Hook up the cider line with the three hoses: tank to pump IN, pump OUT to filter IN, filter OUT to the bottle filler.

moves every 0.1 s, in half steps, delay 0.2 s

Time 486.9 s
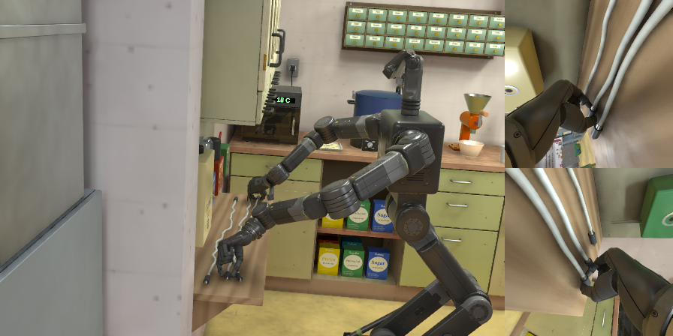C515 R516698863514573566402500521010t515529624i516563625m507545562r490543556l478542551e587617863 L491698665497573432600500497009t514469625i515436625m507455562r490457556l478458551e570627648

R493462492500498500500t500499500i499502500m500500506r500499504l501499503 L509462504500498500500m500501507r500501504l501501503
R485462490502494499500m500499504r500499507l501498503 L517460506500496500500m500500506l501501505
R470470487502490499500m500500502l501499503 L531470505499492498500m500500502r500500502l500501504
R460484486500488500500m500500502r500499503 L541484507499490498500m500500502l500501504
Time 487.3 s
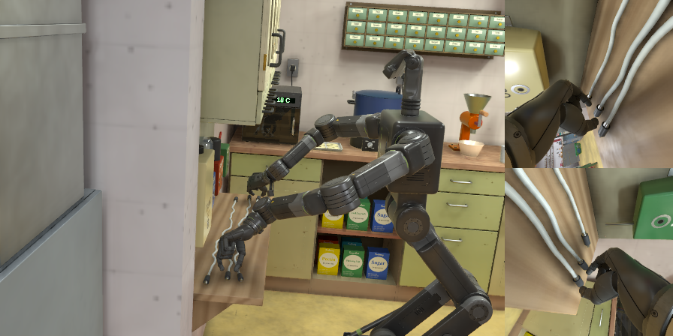C515 R515693862514573567402500520016t515525624i515568625m507544569r490541561l478540555e588615864 L492693665498573432600501498015t515475624i515431625m507457570r490459561l479460555e569624647

R461492488498488501500m500500502r500500502e482494485 L538494506500492500500r500500502l500500502
R472494491500490500500m499500502r500500501l500500502 L527496503500494500500r500500502
R485496495m499500502 L517496502m499499501r500500502
Rm500500502 Lr500500502
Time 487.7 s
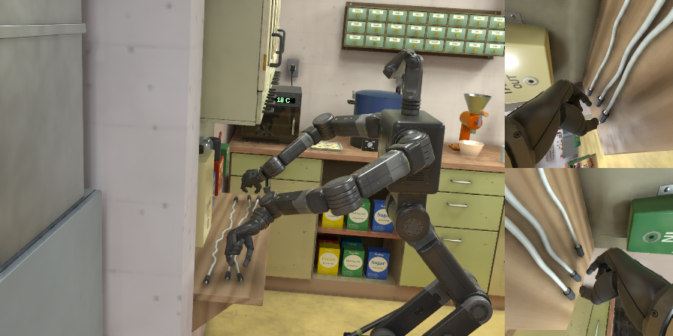C515 R508690859509573567401500512016t515525624i515569625m507544571r490540566l479539558e585613862 L499690667502573432600500503016t515475624i515431625m507458573r490459563l478461559e570623645

Rm500500502 Lm500499501
Lr500500501
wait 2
R500506500503494501500 L501506495500496500500
R501514502507490500500 L502516492500492500500
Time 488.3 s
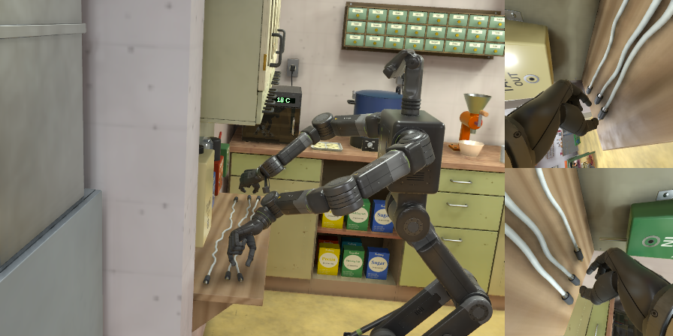C515 R506690859508573568401501511016t515525624i515569625m506543574r490540566l479539559e584613861 L500690667503573432600500504016t515475624i515431625m507456574r490459566l478461559e571624644

R500524504510484501500 L502526487500490500500
R500528504510484501500 L499528487500488500500
R501528506507488500500 L499528487
R503522505504494500500 L502524492500496500500
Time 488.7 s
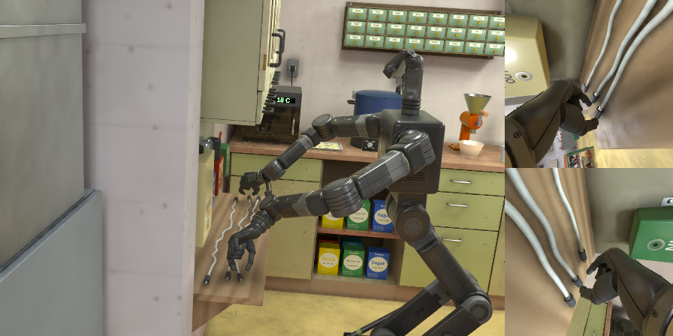C515 R506694860502570572400500503016t515525624i515569625m506543574r490540566l479539559e584614861 L501694665507573432600500509016t515475624i515431625m507456574r490459566l478461559e571625646

R502514503 L503518494
R501510502 L502512496
R500506500 L502510496500500500500
hold
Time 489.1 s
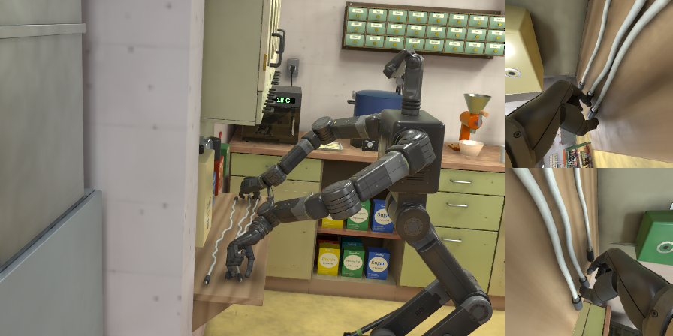C515 R506698861499568574400500499016t515525624i515569625m506543574r490540566l479539559e584617860 L500698664508573432599500512016t515475624i515432625m507456574r490459566l478461559e570628647

hold
Li500497501
hold
hold
Li500497501
R499496498 Li501496500
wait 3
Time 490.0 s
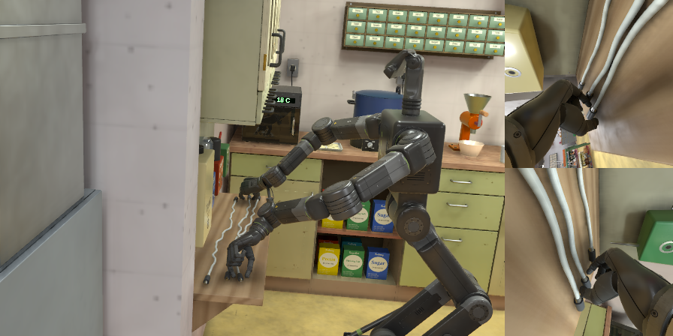C515 R506699861499568574400500499016t515525624i515569625m506543574r490540566l479539559e584618860 L500698664507573432599501512015t515475625i515433626m507456574r490459566l478461559e571628648

R500498500 Li501495501
hold
Rt500504500i500496500 L502504499t500494500i500502501
L502502499i500503501
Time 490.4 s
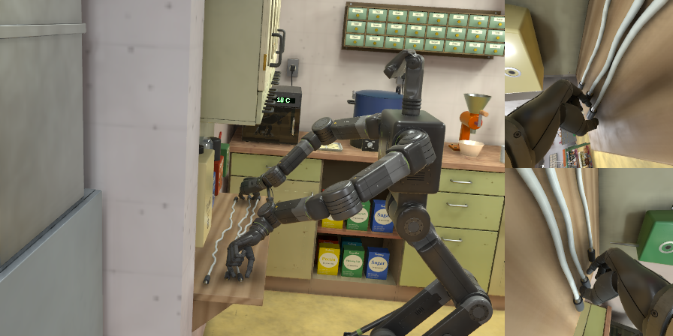C515 R506699861499568574400500499016t515525624i515569625m506543574r490540566l479539559e584618860 L500698664507573432599501512015t515475625i515433625m507456574r490459566l478461559e571628648

R501496497t500504500i500495500 Lt500495500i501505500
Rt500503500i500495500 L501502497t500495500i501507500
Rt500503500i500495500 L502500499t500495500i501506500
R504496500t500503500i500495500 Lt500499499i500502499
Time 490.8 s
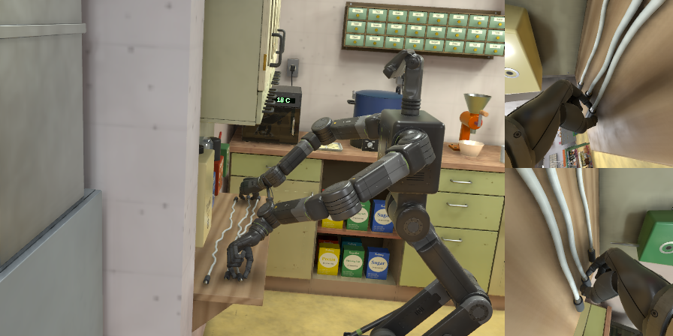C515 R506699861499568574400500499011t515529624i515565625m506543574r490540566l479539559e584618860 L500699664508573432599500512008t515469625i515436626m507456574r490459566l478461559e571628648

R504498500t500504500i501495500 L502498499t501488496i502513495m500500499r500500499l501500499
Rt501505499i501493498 Lt503478492i504522491m500500497r500500497l501500497
Rt502517494i503482493m500500497r500500497l500501498 L500498500t501485495i502514495
R502496499t503528488i505473486l501500497 Lm500500497r500500497l501500497
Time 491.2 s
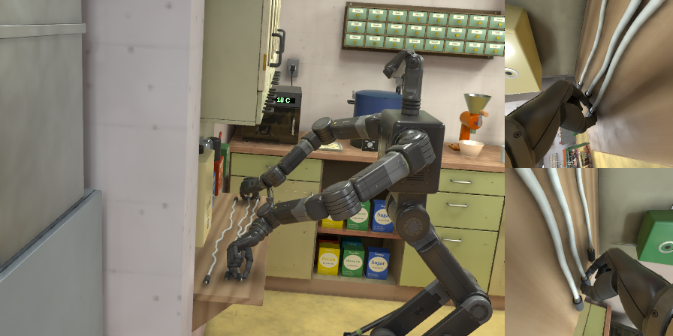C515 R506699861499568574400500499006t515531625i516561626m506544574r490540566l479539559e584618860 L500699664508573432599500512005t515467624i516440625m507456573r490459565l479461559e570628648

R502486496t504531486i506472485m500500497r500500497l501501497 Lm500500497r500500497
R501470495500498500500t504531486i506471485m500500497r500500497l501501497 Lm500500497l500500498
R502452483500496493500m500500497r500500497e498468508 Lm500500497r500500497l500500498
R502432467501490486500m500500497r500500497l500500498e492454507 Lm500500497l500500498
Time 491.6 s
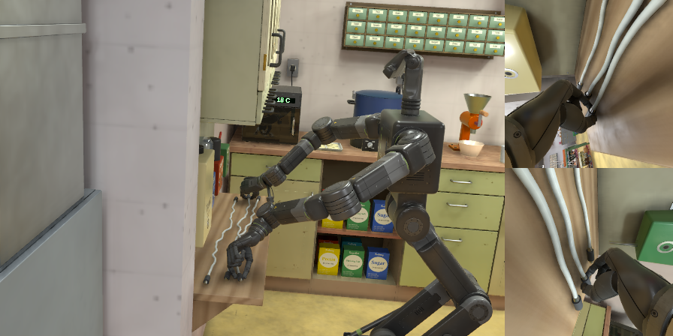C515 R506697861499568574400500499004t515533624i516559625m506544571r490540563l479539556e585617860 L500699664509573432599500512004t515467624i516440625m507456569r490460561l479461555e570628648

R501416449501486478500t503530487m500500497r500501497l500500498 Lt502486495m500500497r500499497l500499498
R504410438503484473500
R502418432504482470500m500500497r500501497l500501498 Lt502486496m500500497r499499498l500499499
R501436433508480470500
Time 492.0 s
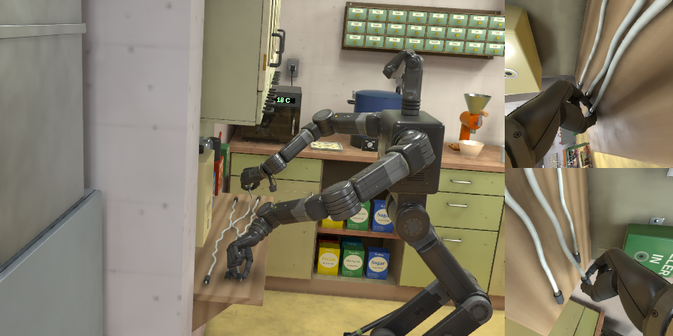C515 R506684853501567574401511492004t515533624i516559625m506544567r490541559l479540553e584609862 L500699664508573432599500512004t515467624i516440625m507456566r491459558l479460553e570629648

R498458436513476474500m500500497r500501498
R497478439517476477500e465480463 Lm500499499r500499499l500499499
R497490442519474477500t505531486m500501498r500501499l500501499e461484456
R495494443520474479500
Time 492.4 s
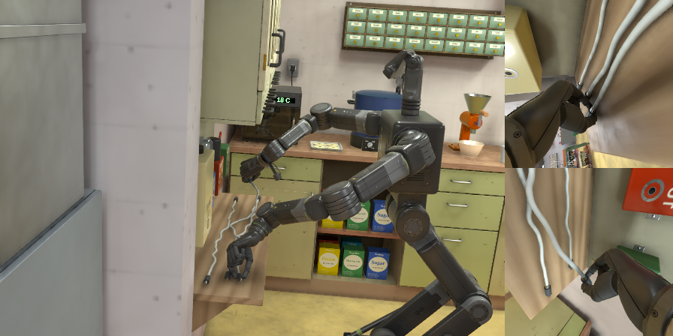C515 R506672841502561579407530478004t514533624i516559625m506544564r490542557l478541552e580602859 L500699664508573432599500512005t515467624i516440625m507456563r490459557l478459552e570629648

R497496442520474479500
R497494442520474479500
R496494445519474477500
R497496446520474479500
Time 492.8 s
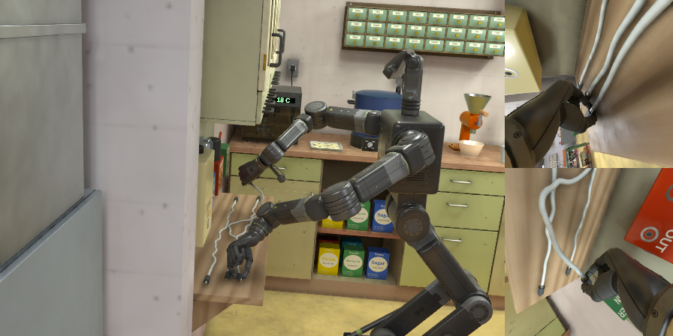C515 R505671829495549587418548468004t514533624i516559625m506545562r490542556l478542551e573599850 L500699664508573432599500512005t515467624i516440625m507455563r490458556l478459551e570629648

R499496445520474479500
R498496444520474479500e472494447
R496494445520474479500t507531487i506471486r499501500e474490446 Le495494503
R499494445520474479500
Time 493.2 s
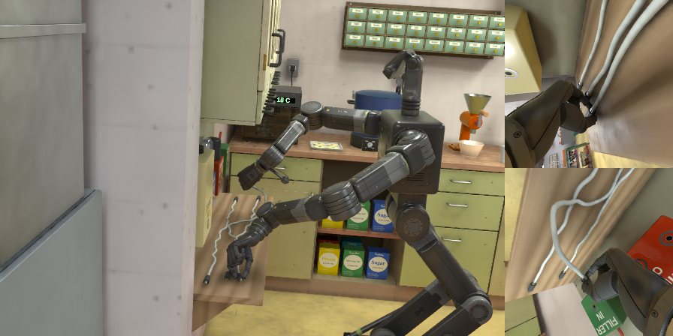C515 R503670818485538591433564462004t513533624i516559625m506545562r490542556l478542551e567599841 L500699664508573432599500512005t515467624i516440625m507455563r490458556l478459551e570629648

R497494446520474479500
R500496447518474478500
R500496447518474478500
R499494445520474479500
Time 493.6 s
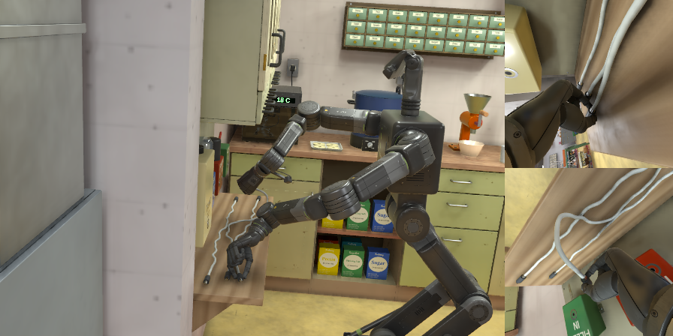C515 R502669807473528592451578462004t513533624i516559625m506545562r489543556l478542551e562597830 L500699664508573432599500512005t515467624i516440625m507455563r490458556l478459551e570628648

R497494446520474479500t508531486e488514451
R498494448520474479500e490518455
R499496450519474480500
R498494453519474480500
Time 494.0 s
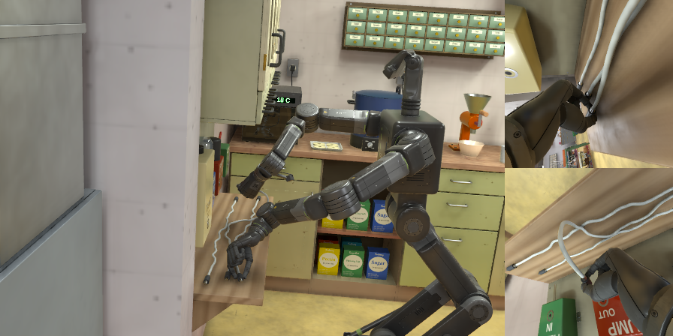C515 R501668796459520589471590466004t514533624i516559625m506545562r489543556l478542551e559598820 L500699664508573432599500512005t515467624i516440625m507455563r490458556l478459551e570628648

R498494457517478481500 Lt503482494i503517494r500499500
R498494464514482485500 Lt502486495i502514495
R501496469512484489500
R501496474510486490500
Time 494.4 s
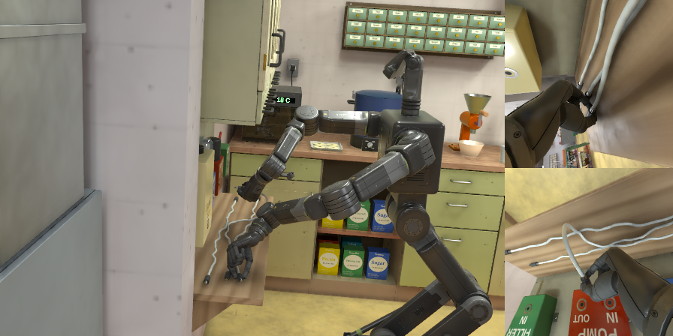C515 R499667786447515584489596475004t516533624i516559625m506545562r489543556l478542551e558600812 L500699664508573432599500512005t515467624i516440625m507455563r490457556l478459551e570628648

R500496479508488491500
R501496486506492494500
R500498493502496496500t503531486
hold
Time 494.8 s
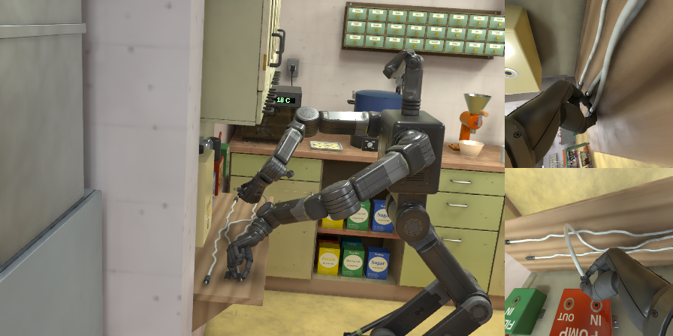C515 R499666781441514579498598481004t517533624i516559625m506545562r489543556l478542551e558600806 L500699664508573432599500512005t515467624i516440625m507455563r490457556l478459551e570628648

R503498501
R503498501500500500500
hold
hold
hold
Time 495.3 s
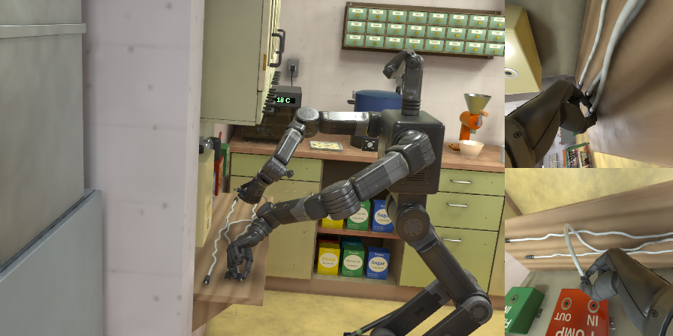C515 R499666780440514579499598482004t517533624i516559625m506545562r489543556l478542551e558600805 L500699664508573432599500512005t515467624i516440625m507455563r490457556l478459551e570628648

hold
R502498503t502530486i506470485
R503498505 L502496503
hold
R504498502
hold
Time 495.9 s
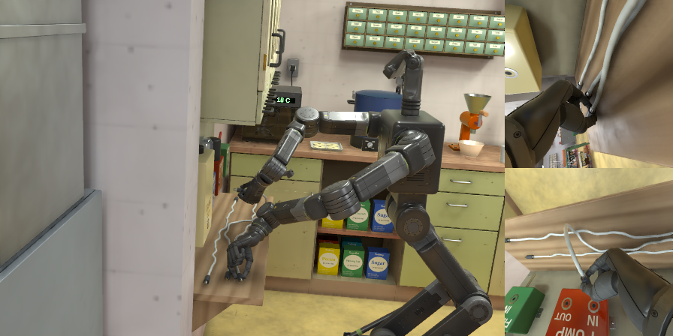C515 R499666780440514579499598482004t516533624i516559625m506545562r489543556l478542551e558600805 L500699664508573432599500512005t515467624i516440625m507455563r490457556l478459551e570628648

hold
hold
L501498502
hold
hold
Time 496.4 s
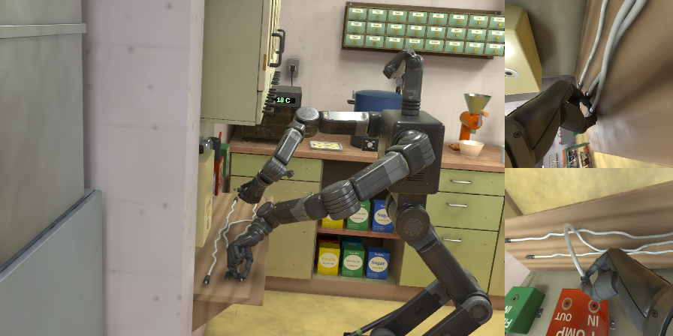C515 R499666780440514579499598482004t516533624i516559625m506545562r489543556l478542551e558600805 L500699664508573432599500512005t516467624i516440625m507455563r490457556l478459551e570628648

hold
hold
R491490501501500497500
R479482500499502494500
R468472500499502491500
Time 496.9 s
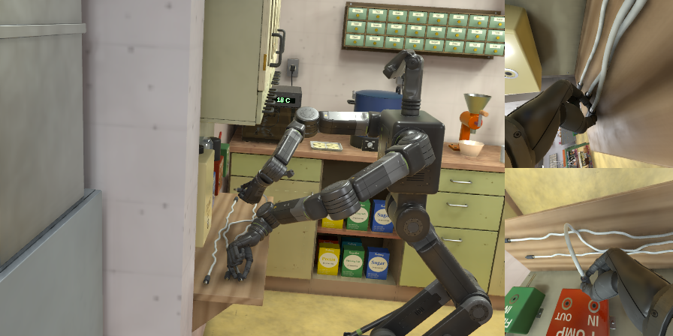C515 R499666780440514579499598482004t516533624i516559625m506545562r489543556l478542551e558600805 L500699664508573432599500512005t515467624i516440625m507455563r490457556l478459551e570628648

R462468501498502489500
R459470501499502491500
R464480502t501530487e502516483
R474490503499500498500e500524488
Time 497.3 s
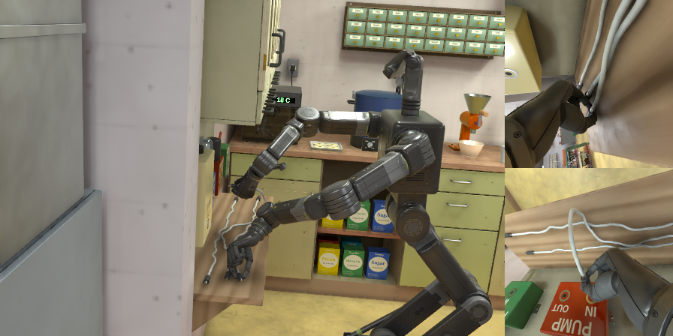C515 R492661780442518579505598482004t516533624i516559625m506545562r489543556l478542551e558599802 L500699664508573432599500512005t515467624i516440625m507455563r490457556l478459551e570628648

R483496503e500522493 Lt502484495i503515494
R492496502e500508493 Lt502481494i503518493
Lt501486496i502514495
hold
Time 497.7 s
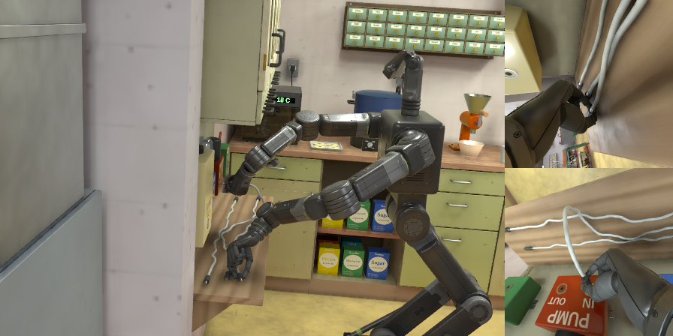C515 R487660780443519580507598482004t515533624i516559625m506545562r489543556l478542551e558602800 L500699664508573432599500512005t515467624i516440625m507455563r490457556l478459551e570628648

hold
R502496503
R500494504e500506500
R495494503e501514497
R490498503e500520493
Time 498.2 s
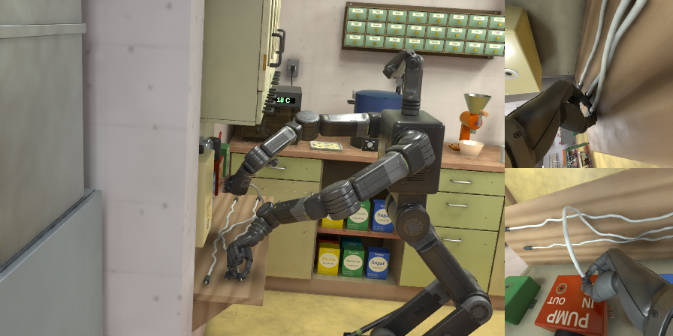C515 R486660780442519579507598482004t514533624i516559625m506545562r489543556l478542551e558602800 L500699664508573432599500512005t515467624i516440625m507455563r490457556l478459551e570628648

R488498503t505530487e500518488
R488498503e502514487
Re501512490
R495500503
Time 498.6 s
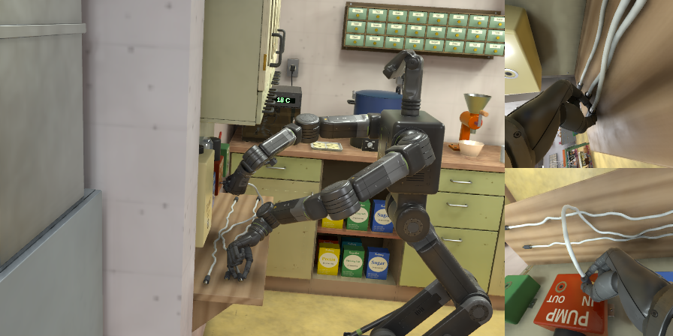C515 R485659780443519580507598481004t515533624i516559625m506545562r489543556l478542551e558605799 L500699664508573432599500512005t515467624i516440625m507455563r490457556l478459551e570628648

hold
hold
hold
R499496503500500496500e501508495
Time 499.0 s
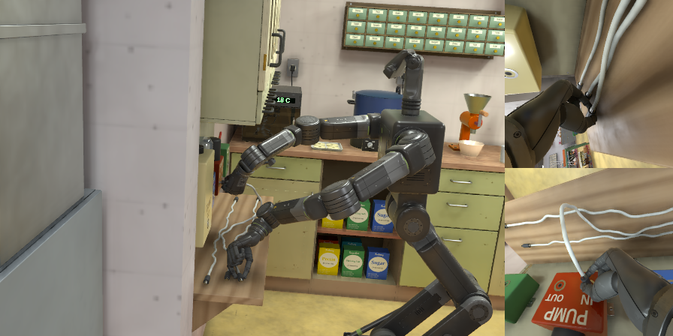C515 R483659781442519580507598482004t516533624i516559625m506545562r489543556l478542551e558607798 L500699664509573432599500512005t515467624i516440625m507455563r490457556l478459551e570628648

R496492505499498491500e499510491
R490488506499498487500e502506483
R483484507498496485500e501500474
R478482510498498485500t501529487e503498466
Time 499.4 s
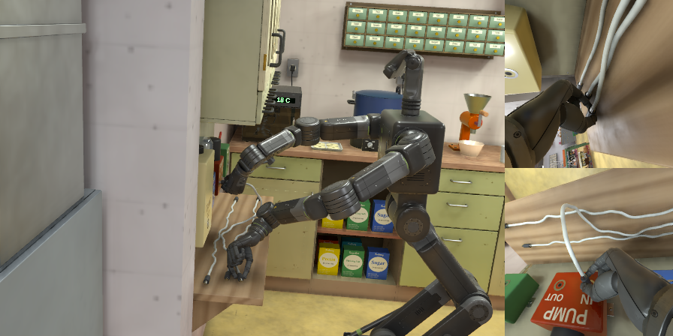C515 R483659781443521579510598482004t516533624i516559625m506545562r489543556l478542551e558608798 L500699664508573432599500512005t515467624i516440625m507455563r490457556l478459551e570628648

R473482513500498488500
R470484512500498493500
R469484513
R472488511501498502500t498523489i506464483
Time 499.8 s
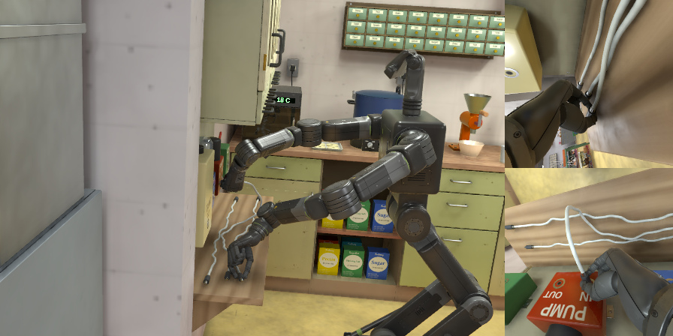C515 R482658781444528578521596481002t519537622i516563626m506545562r489543556l478542551e559608792 L501699664508573432599500512005t515467624i516440625m507455563r490457556l478459551e570628648

hold
R490488510
hold
hold
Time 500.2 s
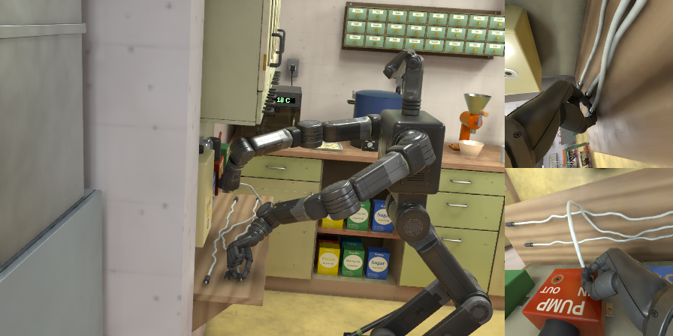C515 R478657781445530578524595481000t520542621i515566627m506545562r489543556l478542551e560608787 L500699664509573432599500512005t515467624i516440625m507455563r490457556l478459551e570628648

hold
R498494508501500513500
R504500507503502521500
R507504505502504524500
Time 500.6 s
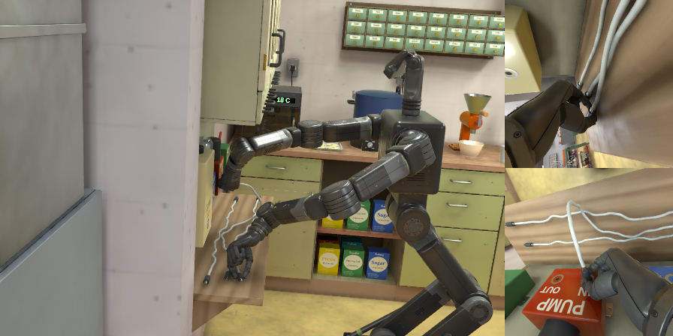C515 R479657781445529578523595481000t520542621i515567627m506545562r489543556l478542551e560608787 L500699664508573432599500512005t515467624i516440625m507455563r490457556l478459551e570628648

R508504502501504522500e500518528
R508502502502502515500t501523489
R506500503i506465484
Rt503526487
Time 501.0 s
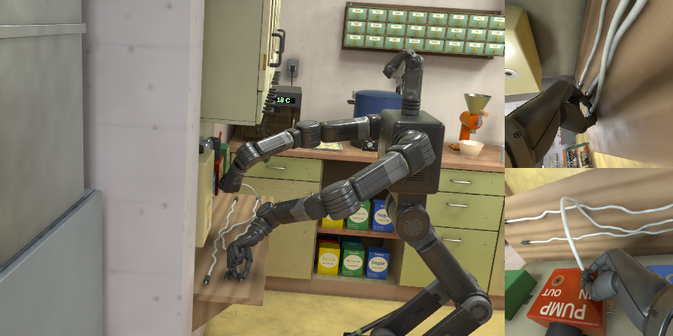C515 R480658781442520579509598482001t518538622i515564626m506545562r489543556l478542551e559609794 L500699664509573432599500512005t515467624i516440625m507455563r490457556l478459551e570628648

Lt502484495i502515495
Lt502485496i502513496
hold
Lt502483494i503517494
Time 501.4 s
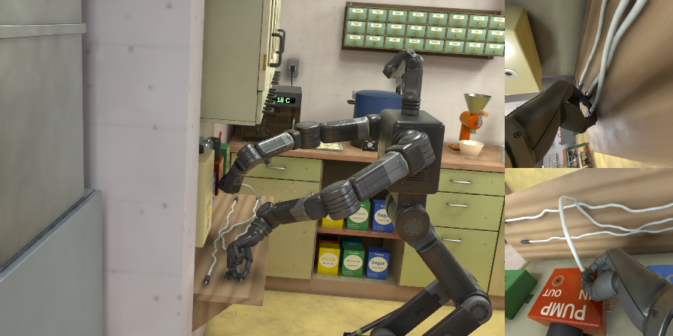C515 R480658781442519579507598482001t517538622i516564626m506545562r489543556l478542551e559611796 L500699664508573432599500512005t515467624i516440625m507455563r490457556l478459551e570628648

R504498502t502514495i503482494 L501492502t503478492i504522491
Rt501500500i500499500 L503484501t503475490i505525489
R502500503t500499500i500501500 L503470501497504499500t502483494i503518493r500499499
Rt500499500i500501500 L503454501496508498500t501487496i502514495
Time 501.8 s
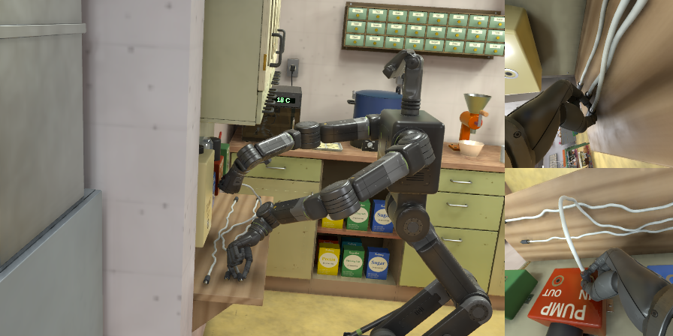C515 R480658781442519579507598482002t518538622i516564627m506545562r489543556l478542551e559611795 L500698664509573432599500512004t515466624i515440625m507455563r490457556l478459551e570627648

Rt500499500i500501500 L504442502493516492500
R503498501t500498500i500502500 L504434502491524489500
R503496498498500501500t499492500i500505499m500499504r500498503l500499503 L505430501489530485500
R507496496t498490501i499503499m500498507r501497504 L507430500488534484500
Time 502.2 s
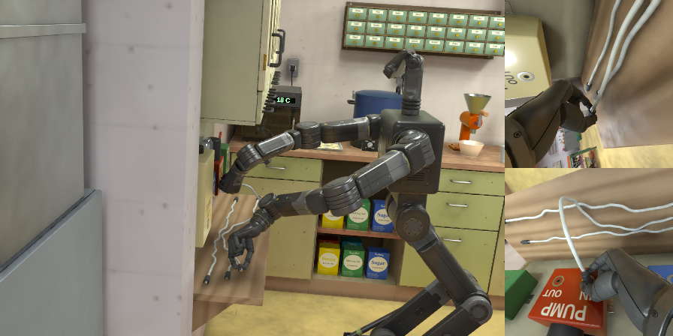C515 R480659781442519580507598482006t517535623i516566627m506545562r489543556l478542551e559611795 L500689664505571430600497504005t516467624i515439625m507455563r490456555l478459551e570624645

R514490488t498493501i499501499m500499508r500498507l501498506 L507430500488534484500
R523482475498502501500m500500506l501499503 L508430502488534484500e513454470
R529472470496504505500t499499501i500499500m500500505r500500504l500500503 L508434502487534485500e511456475
R532464475492510509500i500499500m500500502l500500502 L507446500487532485500e510462481
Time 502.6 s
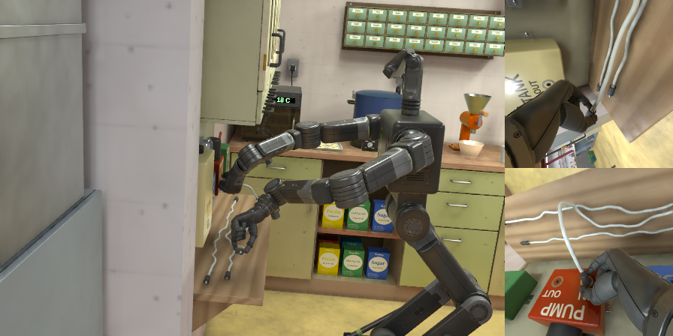C515 R481658779442519579507598482016t516526624i515570626m506543570r490540562l478540556e559610795 L501676664496565424597485482005t516467624i515439625m507455563r490456555l478459551e573616638

R531458487486516515500m500500502r500500502 L504462502486530483500
R529456497481522520500l501500501 L501478506486530483500
R525458507478524522500r500500501l501500501 L500490507483530482500
R523464517478524522500 L500498504483530482500
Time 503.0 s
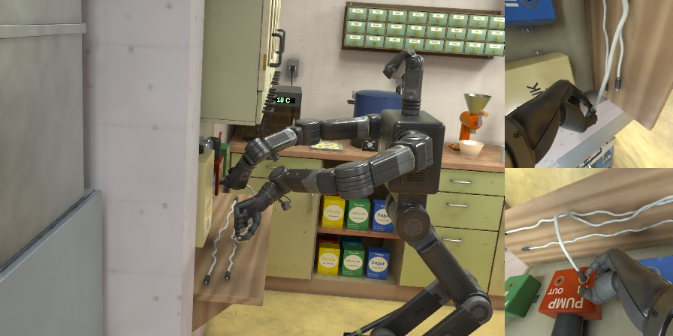C515 R487651774447521582498597474016t515525625i515569626m507543573r490540565l478540558e558608797 L501666664485558420589472463005t516467624i515439625m507455563r490456555l478459551e575608634

R525472523478524522500 L500500504483530482500
R523478528481526523500l500499501 L501500506484530484500
R523484533481526523500 L501500506484530484500
R522490538480526521500 L500500504483530482500
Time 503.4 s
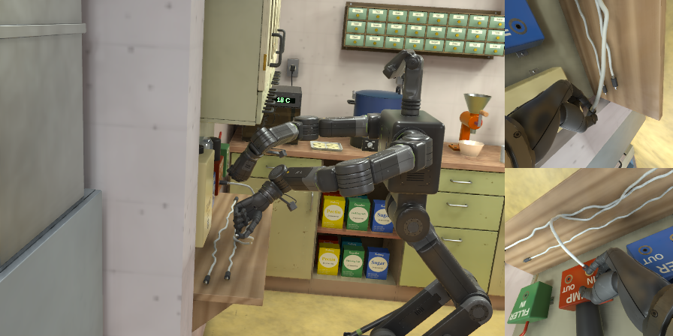C515 R492645778458527587478590462016t515525625i515569626m507543574r490540566l479540559e558606806 L500666664475551418575456450005t516467624i515439625m507455563r490456555l478459551e575606633

R523496544480526521500 L499500505481530483500
R522502550480526521500e511508556 L499498505481530483500
R522508554481526520500e514510557 L500500504483530482500t499487495
R521512557482528522500 L500498504483530482500
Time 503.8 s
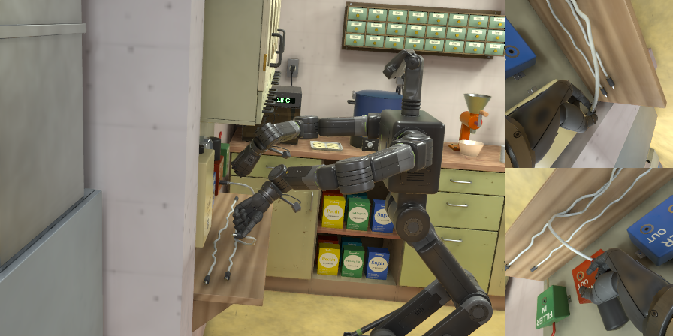C515 R496643784468533589460580456016t515525625i515569626m507543574r490540566l479539560e559607817 L500666665465545418560444443005t517467624i515439625m507455563r490456555l478459551e575604633

R521520561482528522500 L502500503483530482500
R522524566482528522500 L500498504483530482500
R522528570481528520500 L500498504483530482500
R520530571484528521500 L500498504481530483500t498487496e492484507
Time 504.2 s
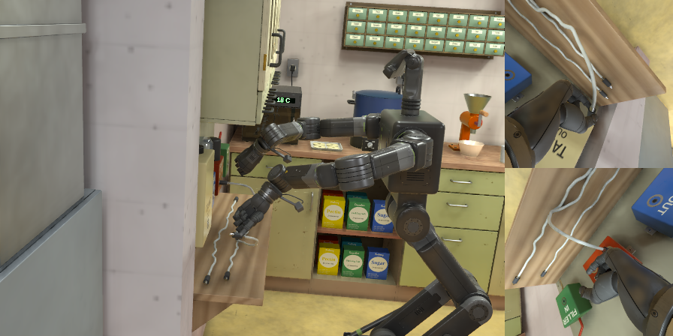C515 R501647797481541589438565456016t515525625i515569626m507543574r490540566l479539560e563610829 L499666666452540422537429440005t517466624i515439625m507455563r490456555l478459551e575602633

R520536576484528521500 L500500504481528483500
R520540576484528521500 L500500504484526484500
R521544580484530521500 L499498503487524485500
R520546579485528522500e545522555 L501498502489520488500
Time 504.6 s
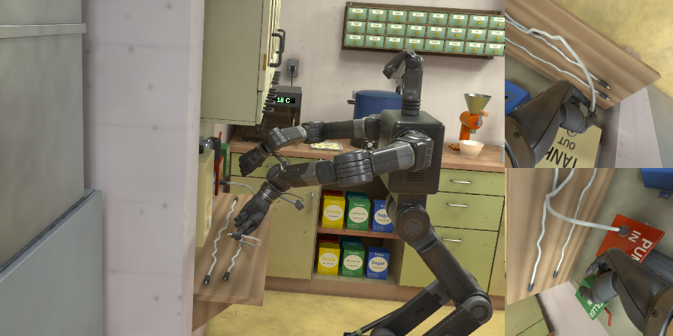C515 R505655811491550586422550463016t515525625i515569626m507543574r490540566l479539560e570616841 L498667667441537428516418445005t517466624i515439625m507455563r490456555l478459551e574600634

R519550581485528522500e548520551 L501498502491516492500t498488496i503516494
R519550581485530522500e551522549 L501498502493514492500t497486496i503517494
R521554580487530521500e549524541 L501496502493512492500t497488496i503516494
R520556579488530523500 L503498501494508494500t498484495i503519493
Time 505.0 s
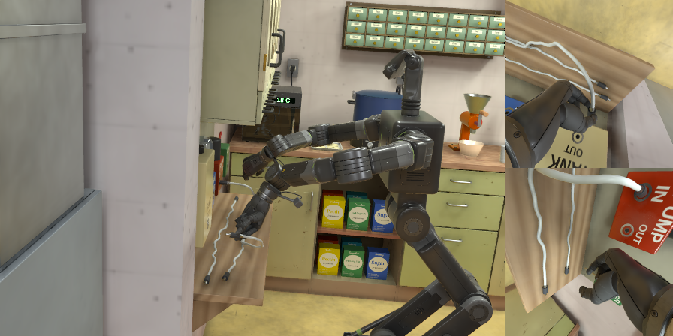C515 R509665827500559581409534476016t515525625i515569626m507543574r490540566l479539560e579621853 L497667667435536433502413450005t516466624i515439625m507455563r490456555l478459551e573598635

R519554577490528522500 Lt499481493i504522491
R519554574490528522500 Lt500478492i505525490
R519550565490526522500 Lt501475490i505527487
R517546557490524519500 L502498499500502500500t502472488i506530485
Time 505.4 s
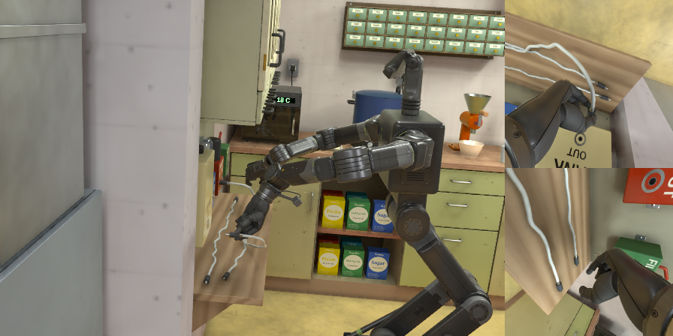C515 R513677843507566575402518493016t515525625i515569626m507543574r490540566l479539560e589626861 L497667667433537436497412453004t515466624i516439625m507455563r490456555l478459551e573598635

R514540549494520517500 Lt502471487i506531484
R513536543495518515500
R511528535496516514500
R508520526496512509500
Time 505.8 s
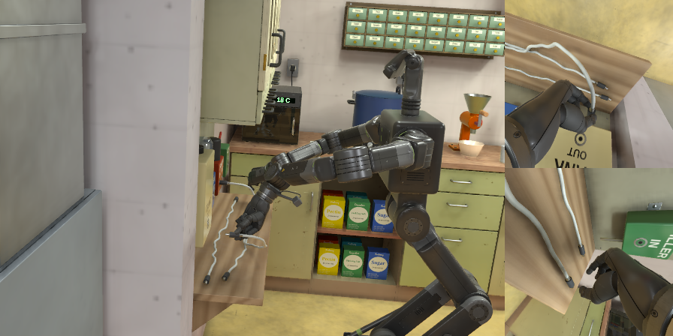C515 R516686854510571570400505508016t515525625i515569626m507543574r490540566l479539560e596630864 L497667667432537436497412453004t515466624i516440625m507455563r490456555l478459551e573598635

R505510513497506506500
R503504505499502503500
hold
hold
